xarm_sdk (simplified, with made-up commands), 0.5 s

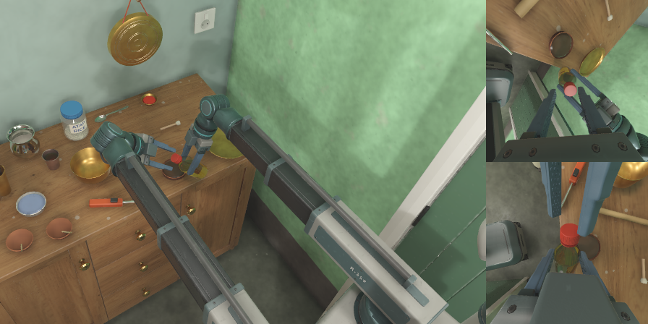R 753 -166 904, 9 30 -95, 95 -31 0, 49. L 767 -108 962, -19 -68 -70, 55 -67 50, 44. Camera 100 436 2039, 37 -51 -78, -70 -71 13
right.set_servo_cartesian([752.9, -166.3, 904.1, -179.7, -18.5, 71.9])
right.set_gripper_position(518)
left.set_servo_cartesian([767.0, -107.8, 962.2, 144.5, 30.1, 19.4])
left.set_gripper_position(463)

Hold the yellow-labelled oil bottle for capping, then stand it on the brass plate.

right.set_servo_cartesian([757.8, -204.6, 922.1, -180.0, -29.2, 57.7])
right.set_gripper_position(469)
left.set_servo_cartesian([772.2, -90.1, 981.1, 139.1, 34.6, 17.2])
